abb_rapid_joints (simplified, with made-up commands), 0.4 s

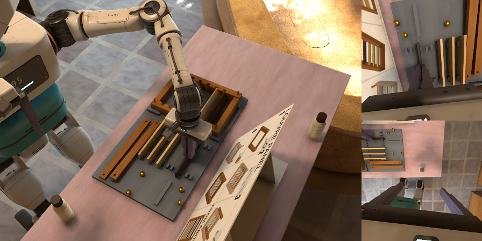R joints 151 29 -112 96 -38 99 -120, 349 -130 332, 0 0 -100, 0 -100 0, 128. L joints 104 37 -112 77 104 -80 -44, 552 251 41, 0 0 -100, -99 -16 0, 6. Torso joints 240. Base. Camera 957 -227 1023, -41 45 -79, 77 64 -3
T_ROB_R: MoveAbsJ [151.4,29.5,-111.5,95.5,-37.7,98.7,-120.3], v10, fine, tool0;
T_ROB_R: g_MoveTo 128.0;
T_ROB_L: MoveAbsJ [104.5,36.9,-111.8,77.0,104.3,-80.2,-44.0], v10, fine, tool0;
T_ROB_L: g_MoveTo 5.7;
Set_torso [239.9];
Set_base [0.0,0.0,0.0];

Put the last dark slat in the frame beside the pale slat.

T_ROB_R: MoveAbsJ [151.4,29.4,-111.5,95.6,-37.7,98.7,-120.2], v10, fine, tool0;
T_ROB_L: MoveAbsJ [110.2,40.0,-109.8,80.5,105.0,-85.0,-43.5], v150, fine, tool0;
T_ROB_L: g_MoveTo 0.0;
Set_base [-0.1,0.0,0.0];
